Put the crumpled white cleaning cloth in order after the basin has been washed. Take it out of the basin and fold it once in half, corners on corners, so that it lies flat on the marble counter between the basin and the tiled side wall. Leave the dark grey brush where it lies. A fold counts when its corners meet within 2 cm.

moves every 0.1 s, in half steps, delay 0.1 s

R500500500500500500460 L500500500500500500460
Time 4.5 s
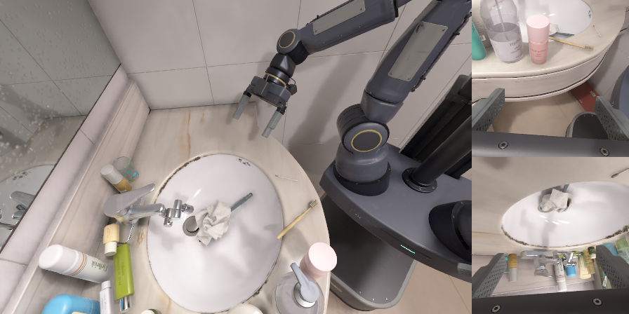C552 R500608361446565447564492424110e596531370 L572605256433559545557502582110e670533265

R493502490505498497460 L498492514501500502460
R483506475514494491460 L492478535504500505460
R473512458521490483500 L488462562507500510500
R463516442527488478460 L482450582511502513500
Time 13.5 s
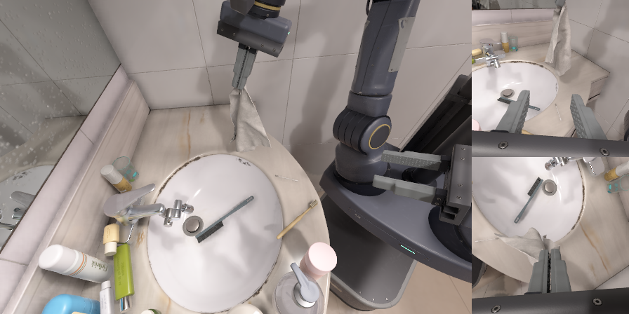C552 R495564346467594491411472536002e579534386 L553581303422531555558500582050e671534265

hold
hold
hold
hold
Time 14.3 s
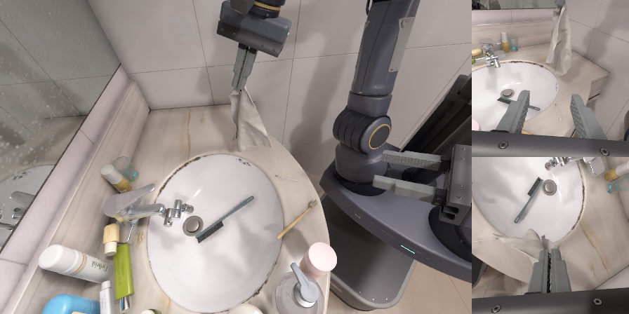C552 R495564346467594491411472536002e579534386 L553581303422531555558500582050e671534265

hold
hold
hold
hold
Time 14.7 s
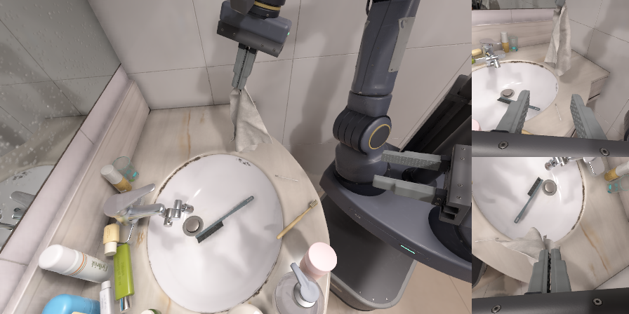C552 R495564346467594491411472536002e579534386 L553581303422531555558500582050e671534265

hold
hold
hold
hold
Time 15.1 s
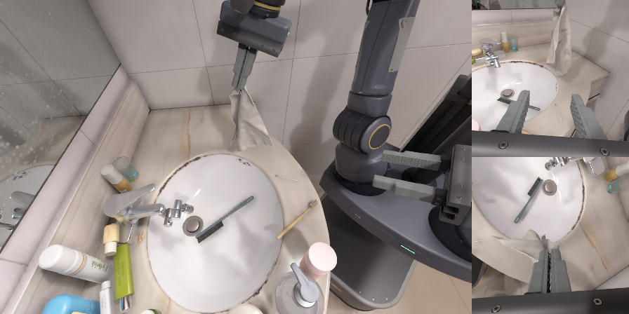C552 R495564346467594491411472536002e579534386 L553581303422531555558500582050e671534265

hold
hold
hold
hold
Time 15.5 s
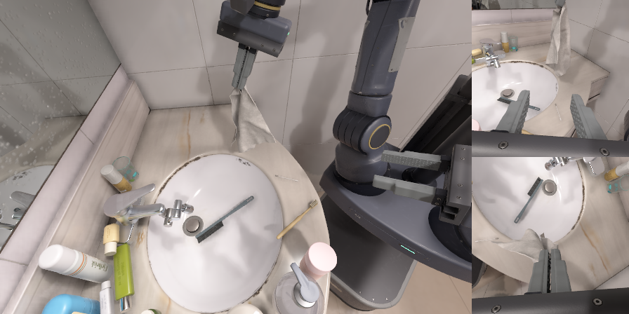C552 R495564346467594491411472536002e579534386 L553581303422531555558500582050e671534265

hold
hold
hold
hold
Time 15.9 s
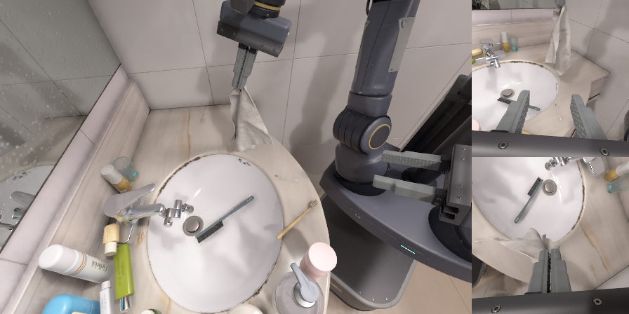C552 R495564346467594491411472536002e579534386 L553581303422531555558500582050e671534265

hold
hold
hold
hold
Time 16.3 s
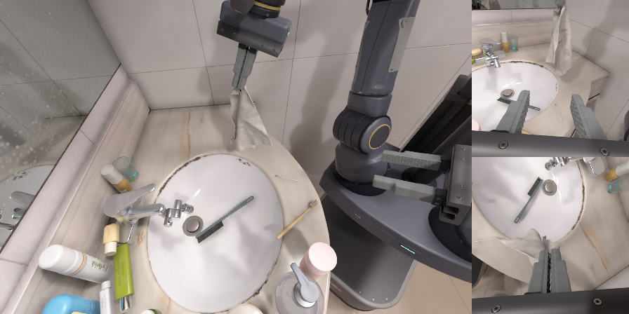C552 R495564346467594491411472536002e579534386 L553581303422531555558500582050e671534265

hold
hold
hold
hold
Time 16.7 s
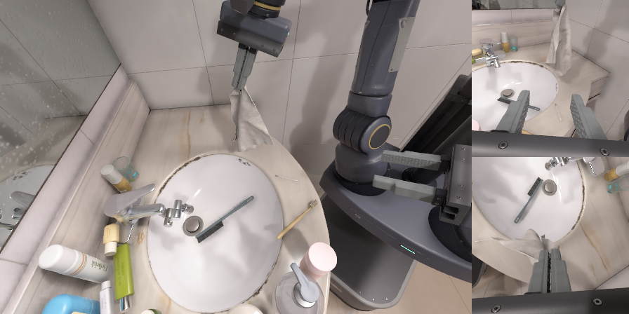C552 R495564346467594491411472536002e579534386 L553581303422531555558500582050e671534265

hold
hold
hold
hold
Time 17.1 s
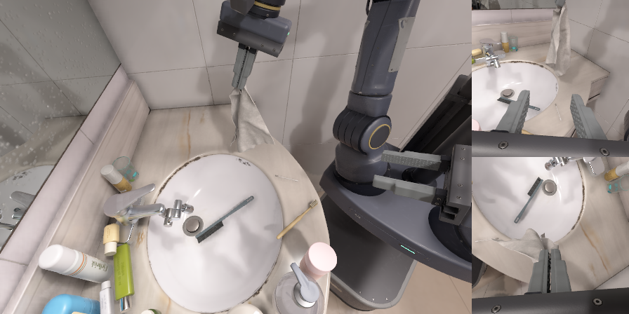C552 R495564346467594491411472536002e579534386 L553581303422531555558500582050e671534265

hold
hold
hold
L484510517503500507500
L465520533509500514500
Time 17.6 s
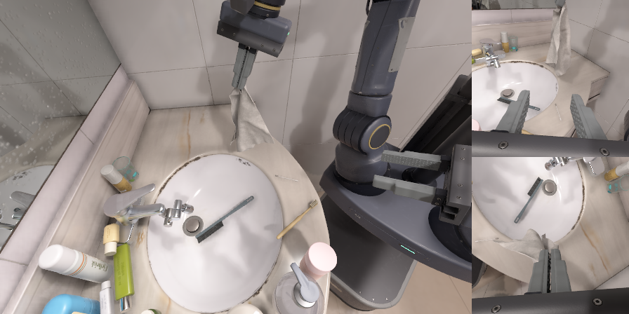C552 R496564346467594491411472536002e579534386 L553581303422530555558500582050e669533265

L454528542512500516500
L452528543511498517500
L448528545511498519500
L438534552516498523500
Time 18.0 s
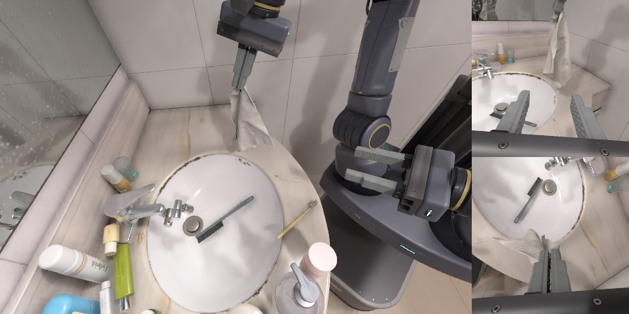C552 R495564346467594491411472536002e579534386 L543587312419517557558500582050e648532260

L428538557518496527500
R500498500500498500500 L423540562517494525500
L426534558514496524500
L438522550511498519500
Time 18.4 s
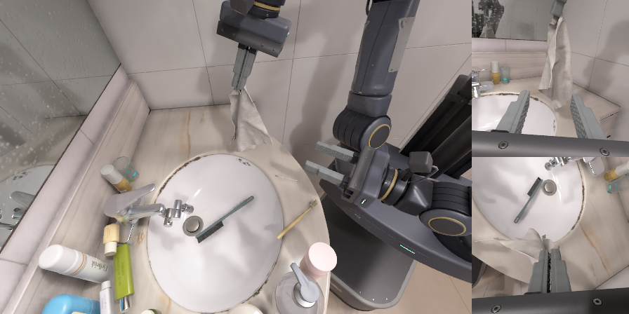C552 R495564346467594491411472535002e579534386 L525596326417493556556500583050e613538265

L450510540508498512500
R504498500 L457500536e453520532
L459496531
L460494528501500502500
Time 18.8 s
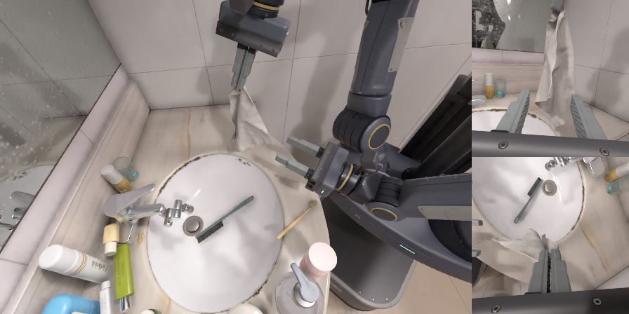C552 R495564346467594491411472535002e579533386 L516597333417487554555500584050e601544271

L465492524
L480494514
hold
hold
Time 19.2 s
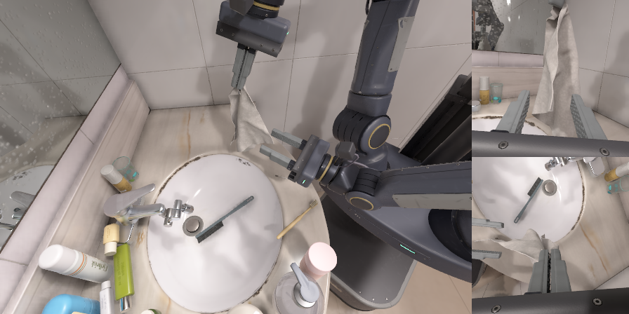C552 R495564346467594491411472535002e579534386 L509596337417486554555500584050e598545273

L504498500500500500460
L503498501500500500460
L503498501500500500460
hold
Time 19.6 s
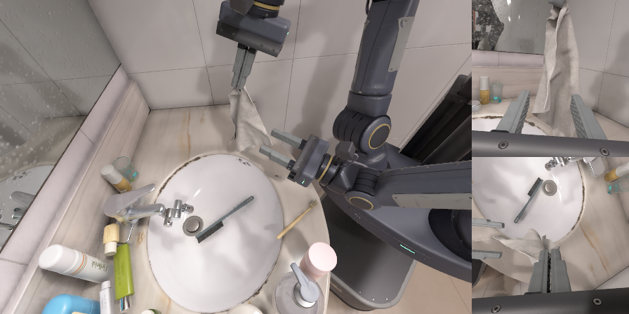C552 R495564346467594491411472535002e579534386 L509596337417486554555500584050e598545273

hold
L504498498500500500464
hold
hold
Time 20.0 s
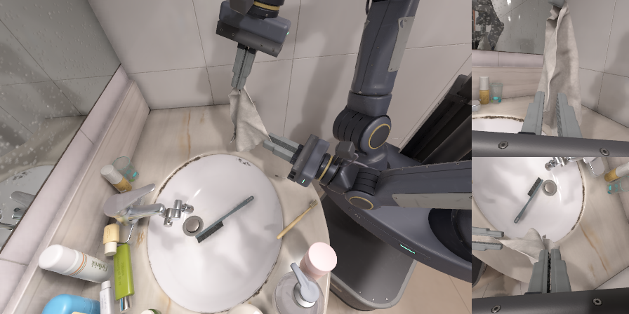C552 R495564346467594491411472535002e579534386 L510596337417486554555500584009e599545273

hold
hold
hold
hold
R486502511504510503500 L495494509499500489500
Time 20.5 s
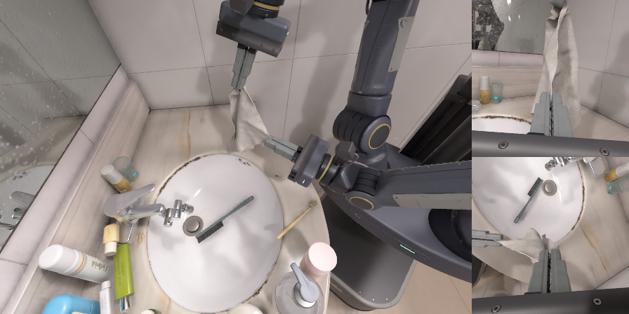C552 R495564346467594491411472535002e579534386 L510596337417486554555500584002e599545273

R465504524506520504500 L486488518499500479500
R451506532506526504500 L480484523497500470500
R447506537506530504500 L478484524498500468500
R443508539504532505500 L478484524498500463500e527482514
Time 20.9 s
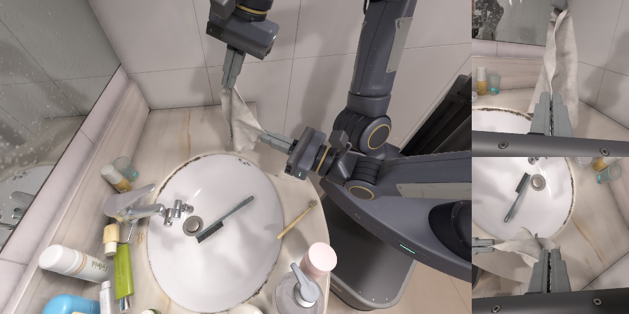C552 R487565351465594499417469547002e574532383 L506594341416501554554492584002e603542274

R443512539502534504500 L479482526498500463500e522484518
R445514538499534503500 L478482528497500461500e511492514
R444516536495532504500 L476482529497500461500e495504503
R441520535492534506500 L476482529496500460500e474518484
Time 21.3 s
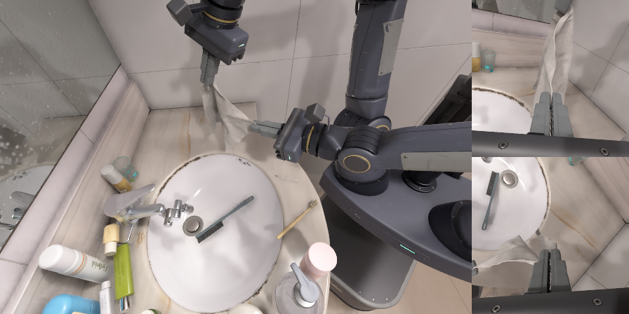C552 R473569360464593509434468568002e566532380 L500590348421527554550478584002e606540277

R445524533489534505500 L475482527498500459500e452536470
R447528532487534504500 L470480526497498457500e433552472
R447528532487536504500 L472480529499500456500e425562492
R449532532487536504500 L472478529497500457500e425564523
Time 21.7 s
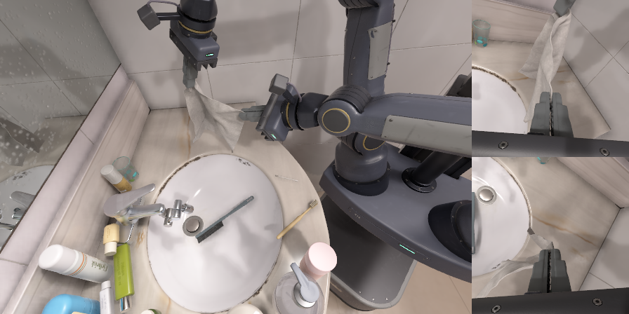C552 R461575367464593510454473585002e557533377 L493586354432551553541465585002e593550273

R452534530487536504500 L473478531496500455500e429566554
R461528525487530506500 L478482528497500461500e437560577
R468524522491526504500 L482486522498500468500
R483512511495516503500 L490492511499500480500
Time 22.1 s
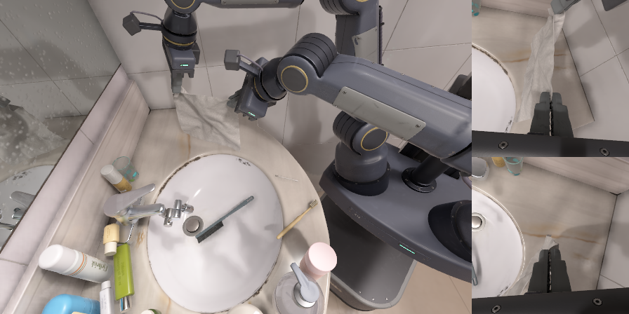C552 R452581372464593510473480594002e550535376 L488583359448568552531458585002e580562287

R495504503
hold
L504496498
hold
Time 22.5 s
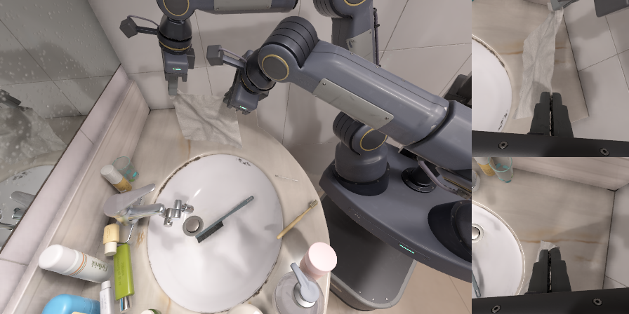C552 R450582373464593510478481596002e549535375 L487582360453571552529456585002e579564291

hold
hold
R504496500
hold
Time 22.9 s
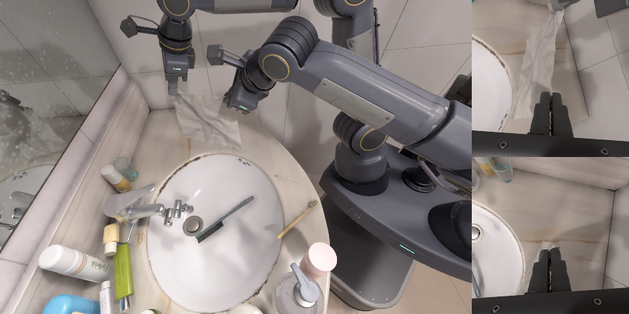C552 R450582373464593510478481596002e550535375 L487582360453571552528456585002e579564291

hold
hold
hold
hold
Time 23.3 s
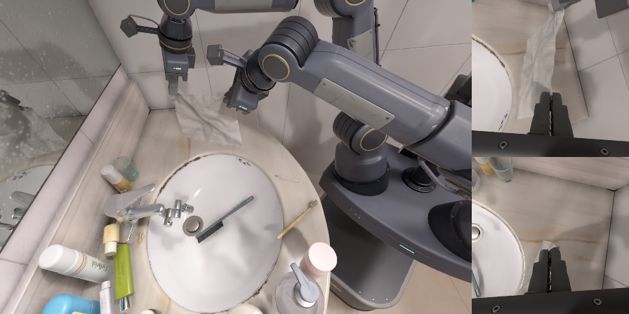C552 R451582373464593510478481596002e550535375 L487582360452571552528456585002e579564291

hold
hold
hold
hold
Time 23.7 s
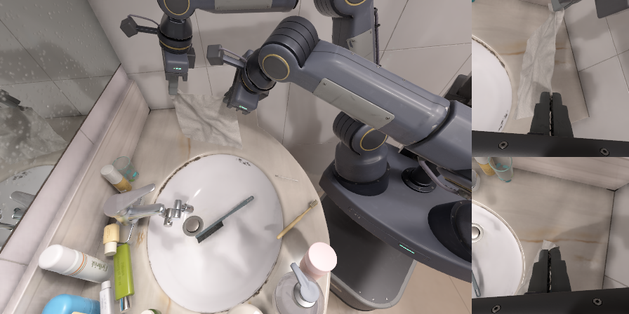C552 R451582373464593510478481596002e550535375 L487582360452571552528456585002e579564291

hold
hold
hold
hold
hold
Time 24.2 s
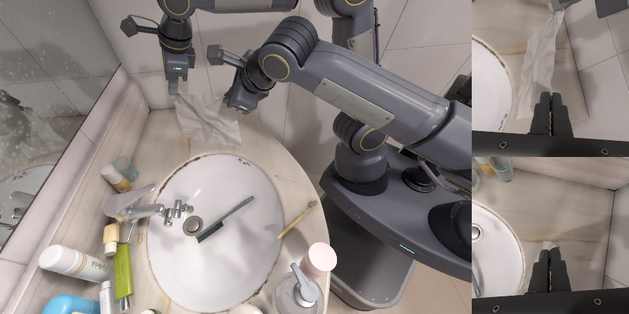C552 R451582373464593510478481596002e550535375 L487582360452571552528456585002e579564291

hold
R502516514 L502514514504500498500
R502536532500502500500 L502530532508500498500e485522496
R502550546502502499500 L504544545512500497500
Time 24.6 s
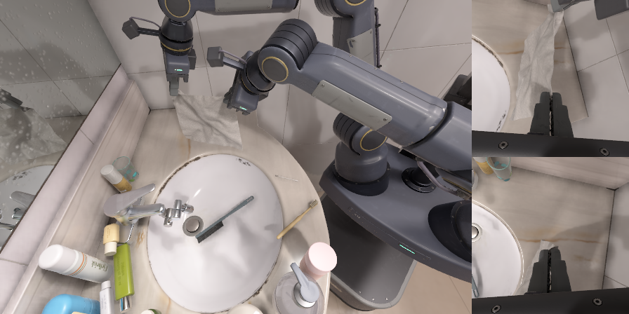C552 R450588378464593511478481596002e550535376 L487587365453569555528453584002e578566291

R503552547504500498500 L505544547512500497500
R508552549508500498500 L508546549510500497500
R512552552510502497500 L512546552
R516550552513502496500 L517550554504500498500
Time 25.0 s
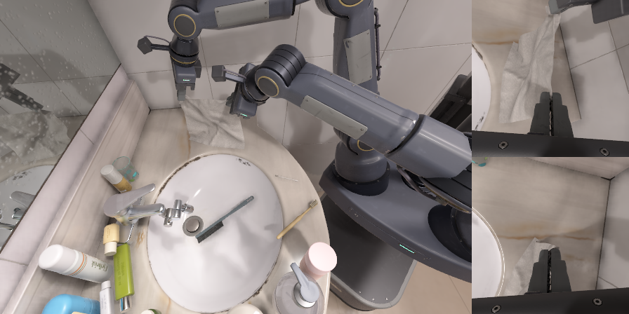C552 R451598387466593515478477595002e550535376 L488596374455567558527448581002e575570292

R519548553517502494500 L520548555
R521544552520500495500 L521546557
R522542554520502495500 L521544557
R521538552517502494500 L522540554
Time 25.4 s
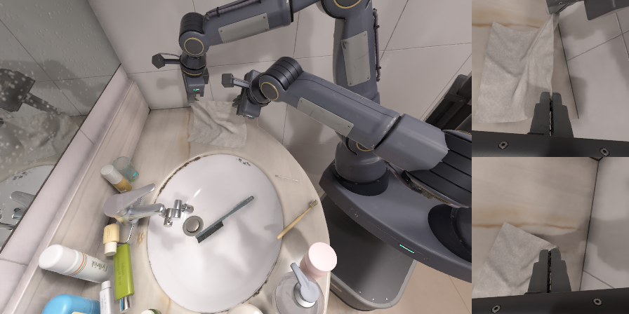C552 R455608398470591527478466591002e549535376 L492606386455567559527447580002e575573297

R517536549517502494500 L521538552
R517534549517500494500 L520534550
R519532549517500494500 L519534549
R518528547517502494500 L518530547
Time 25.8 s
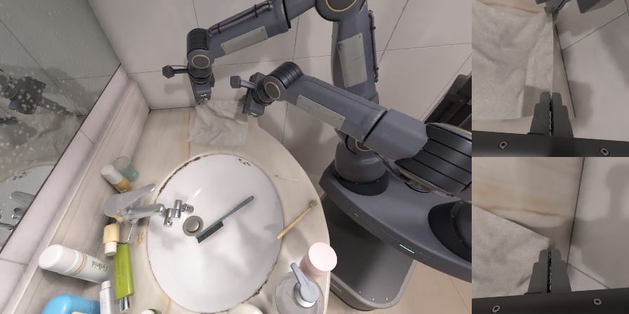C552 R458616409474589538476456586002e547536376 L496614397455567559527447580002e575576304

R516524537515502495500 L515524540
R510514522 L512514525
L506504508
R503496501501500502500
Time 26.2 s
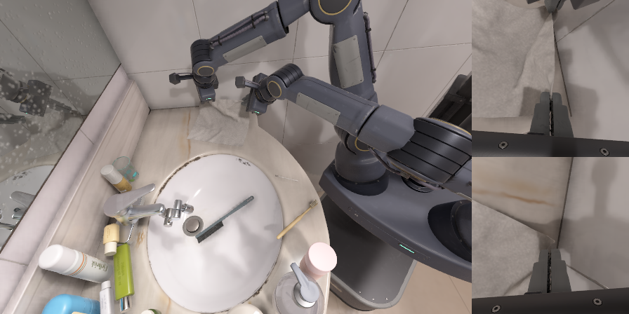C552 R460619414477587544476451584002e545537376 L497618403455567559527447581002e575578308

hold
hold
R502498495 L503498496
R498494477500498500500 L499494479500498500500
